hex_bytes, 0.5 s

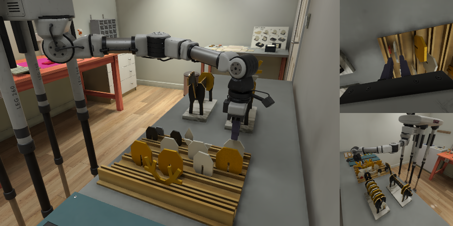R 207 376 653, 0 100 0, -39 0 -92, 18. Base. Camera 493, -1 41 91, 100 2 0

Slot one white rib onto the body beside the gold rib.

8007FB90B800800800D53800800800
